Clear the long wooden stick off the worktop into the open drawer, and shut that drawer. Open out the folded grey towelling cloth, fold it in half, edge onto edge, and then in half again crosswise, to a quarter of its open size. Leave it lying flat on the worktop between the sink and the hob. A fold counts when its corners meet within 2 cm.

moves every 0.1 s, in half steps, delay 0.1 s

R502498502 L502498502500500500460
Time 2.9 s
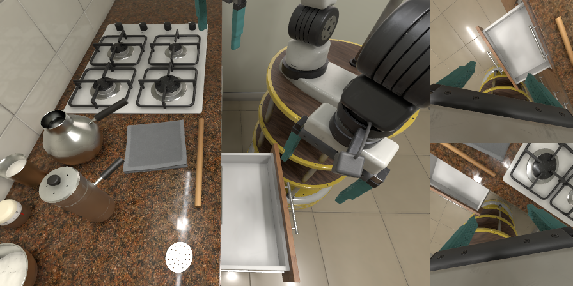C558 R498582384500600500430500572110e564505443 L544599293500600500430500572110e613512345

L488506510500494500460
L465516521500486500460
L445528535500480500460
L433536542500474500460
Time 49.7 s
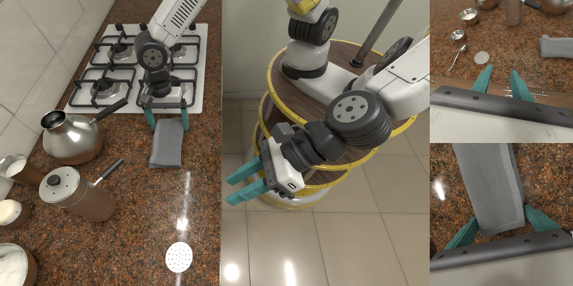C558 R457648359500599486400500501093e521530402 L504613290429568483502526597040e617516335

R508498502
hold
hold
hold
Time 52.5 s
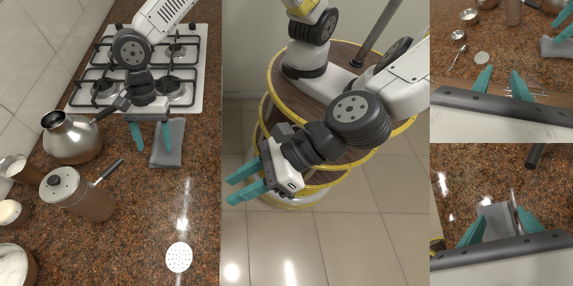C558 R451633327500593464400500501070e519533399 L504613290429568483502526597040e617516335

R495536470492500502460
R498540492496500500480
R502540500
R502534502
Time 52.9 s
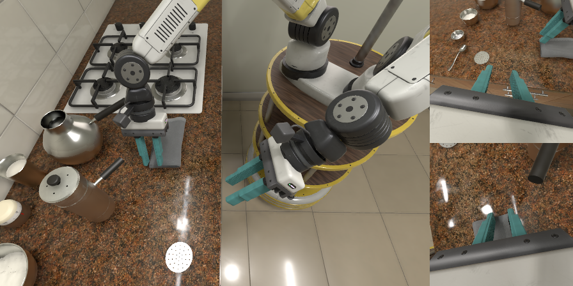C558 R450641321500592460400500501026e515539395 L504613290429568483502526597040e617516335

R502520502
hold
hold
R504504502
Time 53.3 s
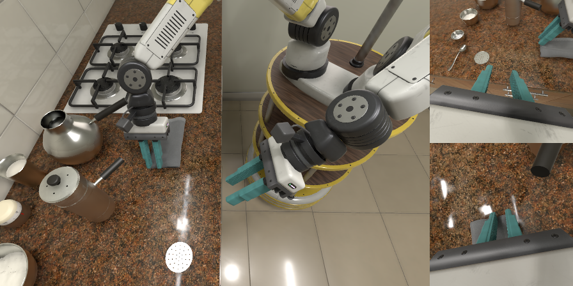C558 R450644321500591459400500501020e514541395 L504613290429568483502526597040e617516335

hold
hold
R504476502
R504448506500500500540
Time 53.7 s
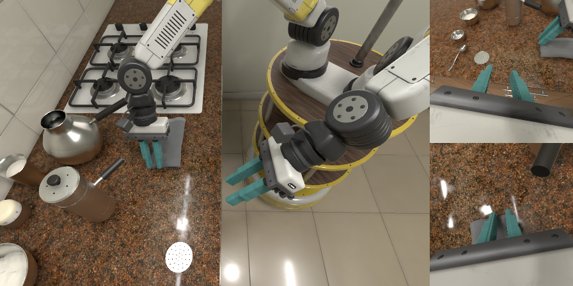C558 R450644321500591459400500501020e514541395 L504613290429568483502526597040e617516335

R507432524498500502540
R513432548498500502540
R520448573498500500540
R524470587498500498520
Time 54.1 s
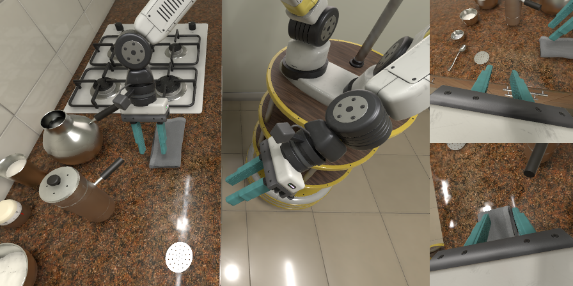C558 R452631328499591458400499501059e518533401 L504613290429568483502526597040e617516335

R524482593496500500500
R524482593496500500500
R524482595496500500500
R526482595
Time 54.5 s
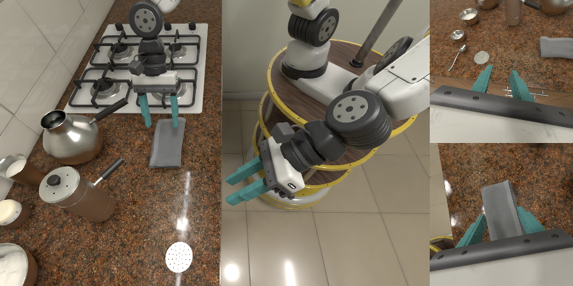C558 R457626348498590456400499502070e524523415 L504613290429568483502526597040e617516335

R526482591498498498500
R524484585496498498500
R518488568
R513490548
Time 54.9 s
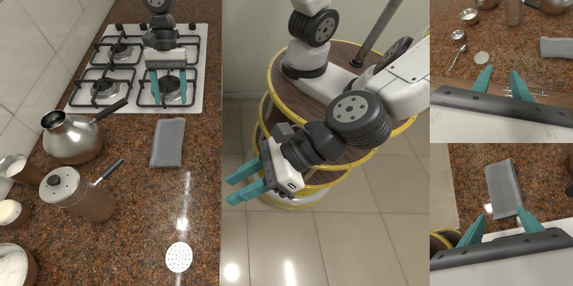C558 R461623368499588453400500501070e531517428 L504613290429568483502526597040e617516335

R507494524500500500500
hold
hold
hold
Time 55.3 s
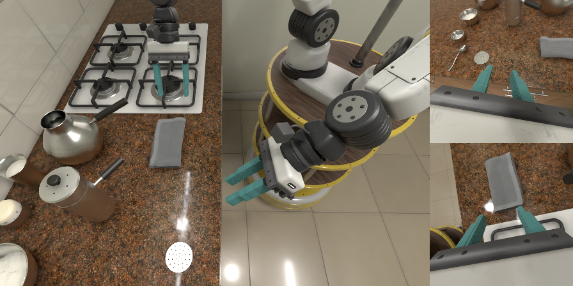C558 R463622372499588453400500501070e533515431 L503613290429568483502526597040e616516335

hold
hold
hold
hold
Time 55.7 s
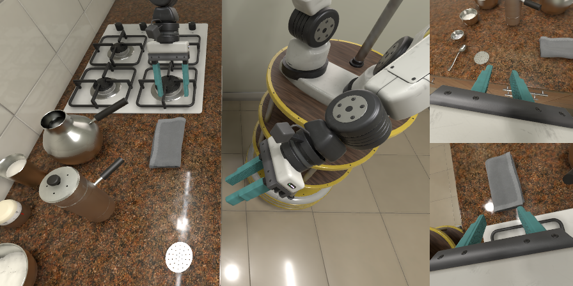C558 R462622372499588453400500501070e533515431 L503613290429568483502526597040e616516335

hold
hold
hold
hold
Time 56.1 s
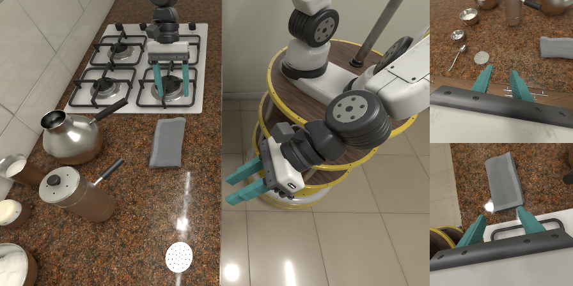C558 R462622372499588453400500501070e533515431 L503613290429568483502526597040e616516335

hold
hold
hold
hold
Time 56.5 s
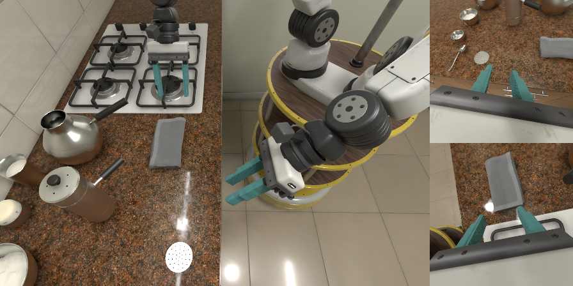C558 R462622372499588453400500501070e533515431 L503613290429568483502526597040e616516335

done
